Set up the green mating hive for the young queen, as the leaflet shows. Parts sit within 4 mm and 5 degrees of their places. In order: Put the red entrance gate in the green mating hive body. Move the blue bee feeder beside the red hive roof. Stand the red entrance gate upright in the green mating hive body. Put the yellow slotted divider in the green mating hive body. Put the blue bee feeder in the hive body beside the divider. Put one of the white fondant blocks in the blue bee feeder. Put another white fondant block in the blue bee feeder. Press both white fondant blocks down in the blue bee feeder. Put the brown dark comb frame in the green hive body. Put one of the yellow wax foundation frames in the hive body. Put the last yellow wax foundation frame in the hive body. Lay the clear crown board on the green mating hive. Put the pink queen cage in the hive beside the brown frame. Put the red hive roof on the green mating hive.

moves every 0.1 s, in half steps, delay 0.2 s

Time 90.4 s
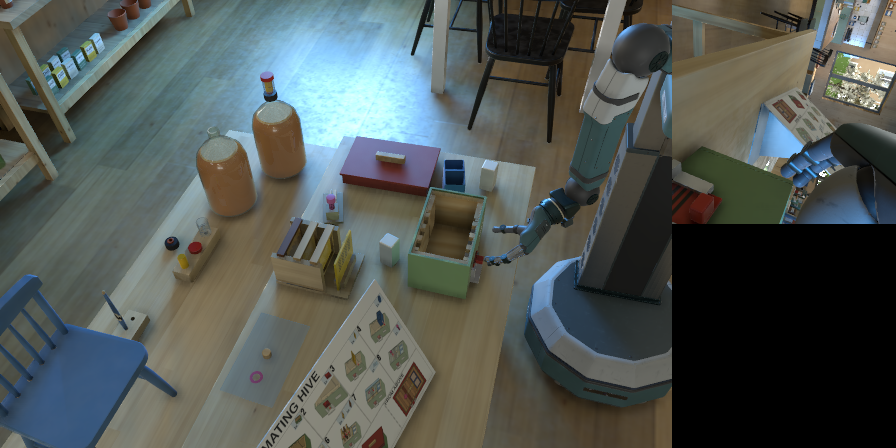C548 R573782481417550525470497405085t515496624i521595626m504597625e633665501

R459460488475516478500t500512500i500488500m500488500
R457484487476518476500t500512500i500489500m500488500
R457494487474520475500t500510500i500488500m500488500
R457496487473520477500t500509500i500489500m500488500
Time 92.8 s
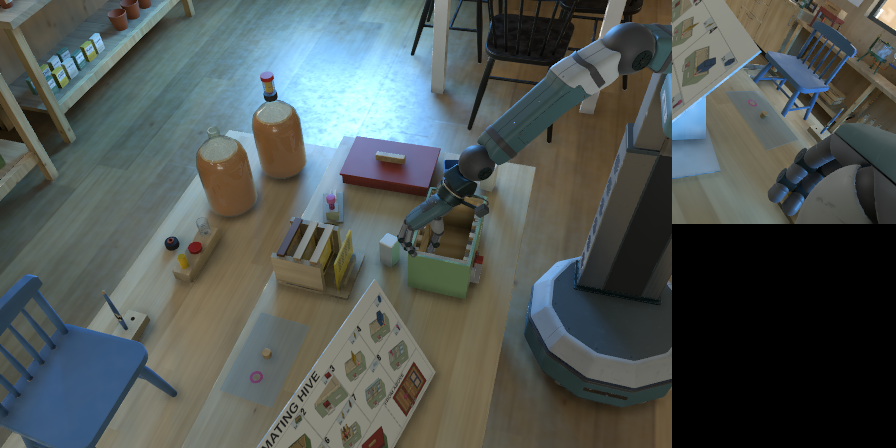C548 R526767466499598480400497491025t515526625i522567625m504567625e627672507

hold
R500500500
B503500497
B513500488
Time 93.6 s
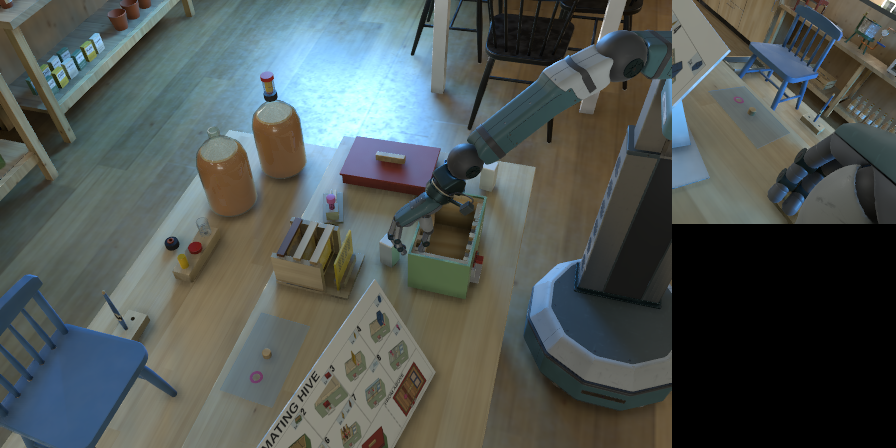C548 R520766468499597477400499500025t515526625i522567625m504567625e624675505

B564496438
B565496438
B562497442
B555497448
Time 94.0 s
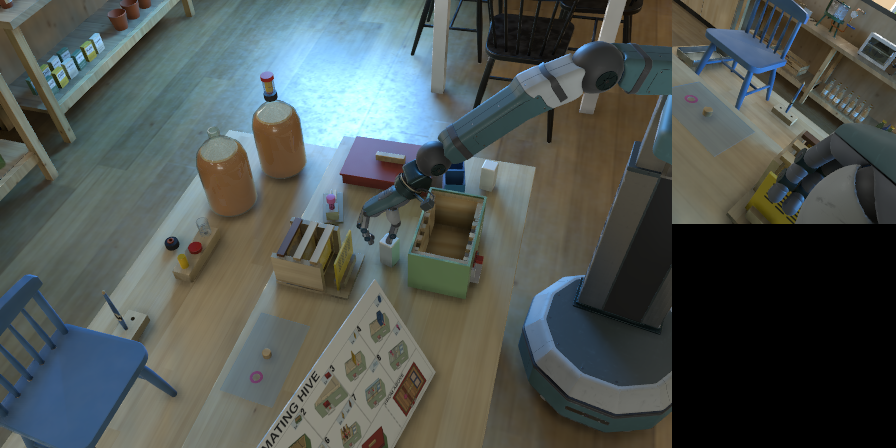C548 R501766477496597478401499516025t515526625i522567625m504567625e609675498

B546498456
B533499468
R503498499 B519499483
hold
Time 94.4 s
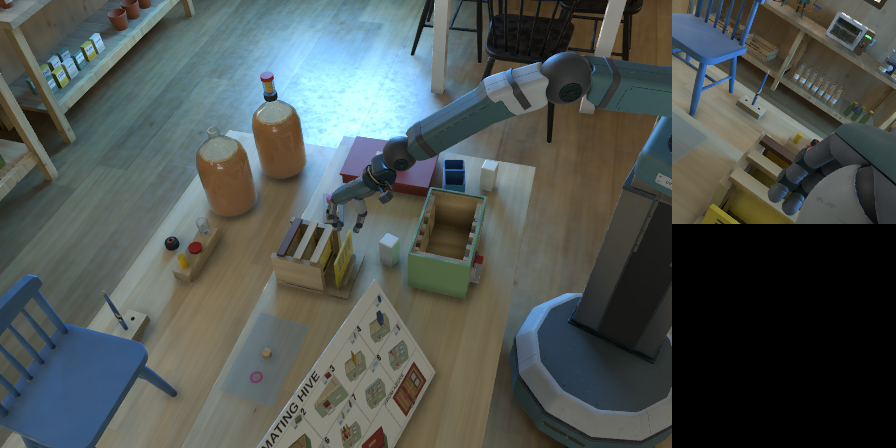C548 R483767488493597479405500531025t515526625i522567625m504567625e594675492

R504496500
hold
hold
hold
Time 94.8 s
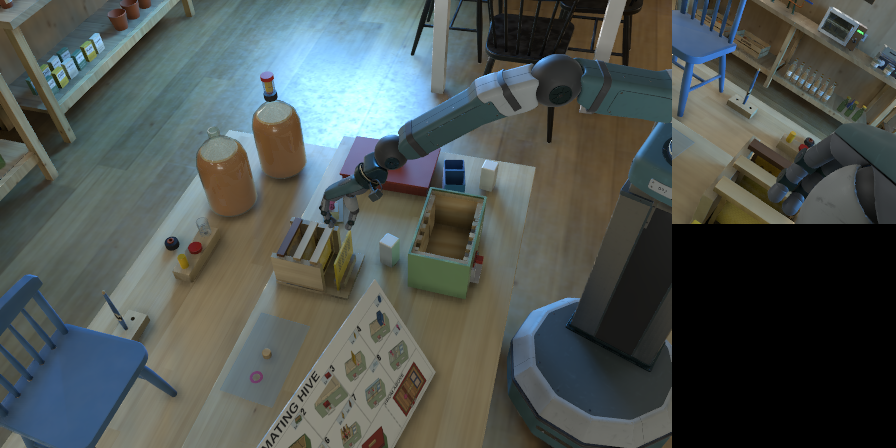C548 R481767490492597479406500534025t515526625i522567625m504567625e591675490

R500532500 B500500500
R500566500
R498586499499500497500
R496580498
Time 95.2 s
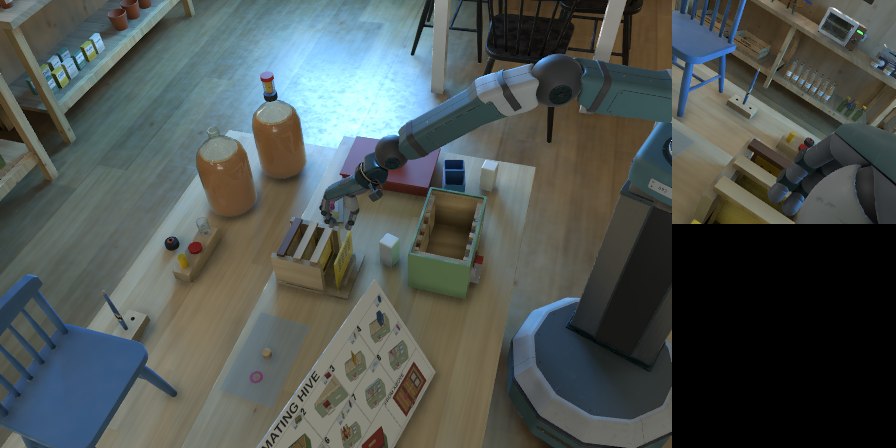C548 R480768490492597479406499534025t515526625i522567625m504567625e591676491

R500564500
R502548501
R500532500
R500522500
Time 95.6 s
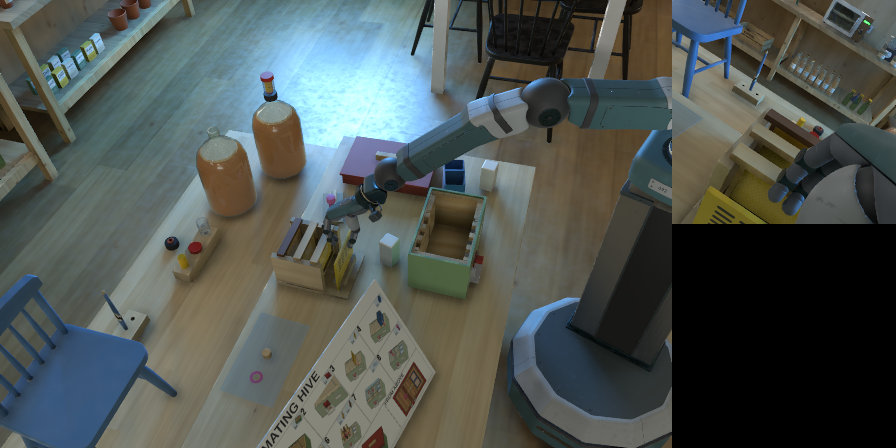C548 R480785489493597478406501534025t515526625i522567625m504567625e588689491

R500510500
hold
hold
Rt500506500i500495500m500496500
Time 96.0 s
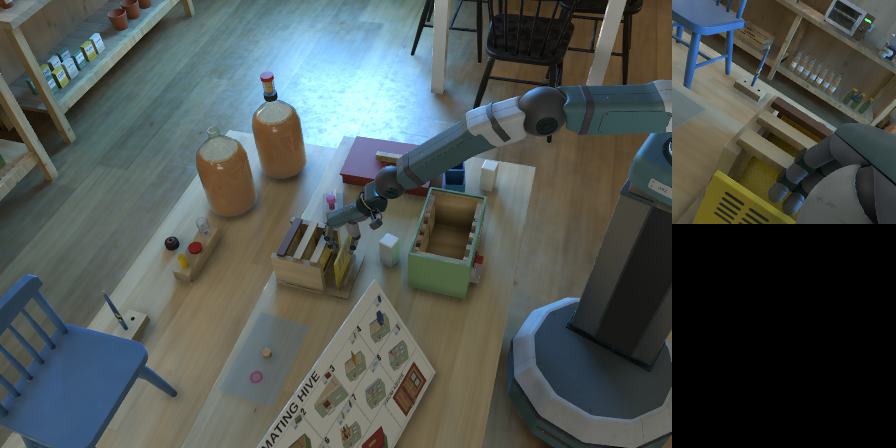C548 R480790489493597478406501534025t515526625i522567625m504567625e588693491

hold
Rt500506500i500495500m500495500
R500500500t500505500i500495500m500495500
Rt500505500i500495500m500495500
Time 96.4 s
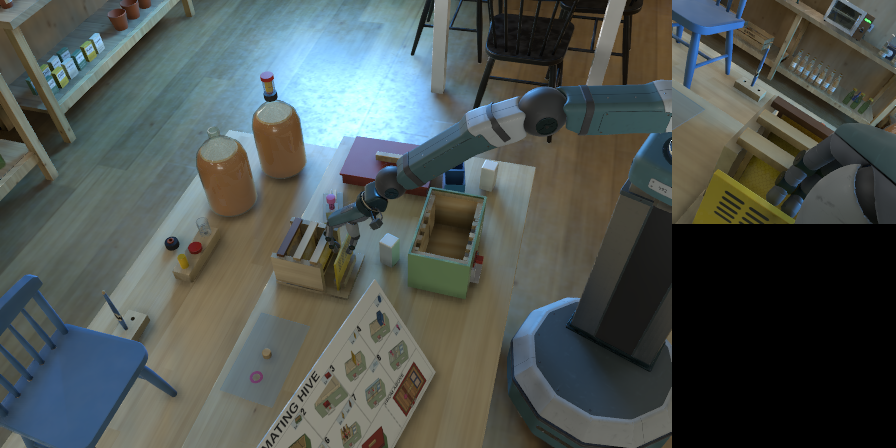C548 R480790489493597478406501534017t515531625i522563625m504564625e588693491

Rt500505500i500495500m500495500
Rt500505500i500494500m500495500
Rt500505500i500494500m500495500
Rt500501500i499497500m500495500
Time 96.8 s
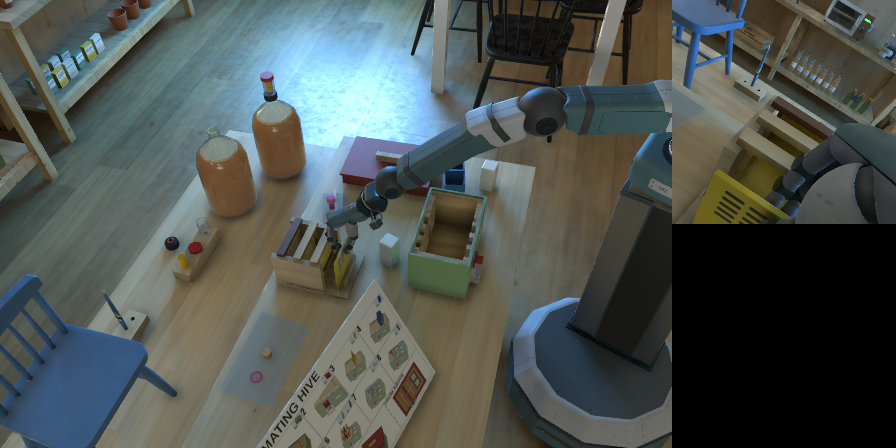C548 R480790489493597478406501534006t515537625i522557626m504558625e588693491

Rt500504499i499497499m500500499
Rt501510497i499495498m500499499
Rt501515494i499492496m500498498
Rt501515494i499491496m500496498
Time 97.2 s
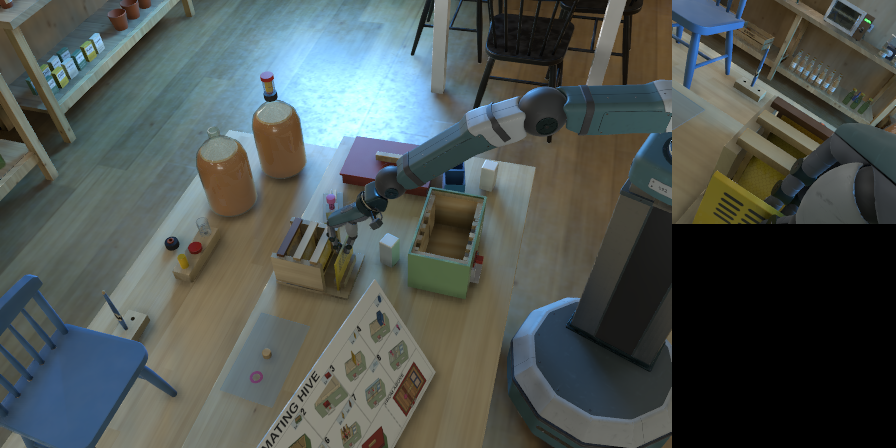C548 R480790489493597478406501534003t515537625i521555626m504556625e588693491

Rt501515495i499490496m500495498
R500498500
R500488500t502514495
R500476500
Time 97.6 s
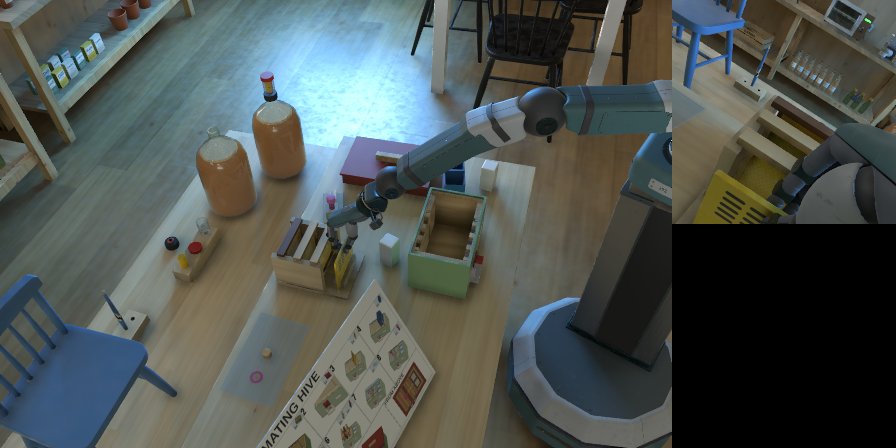C548 R480790489493597478406501534001t515539624i520555626m504556625e588693491

R500458500
R501440503
R511418514500502500500
R522406530500504500500
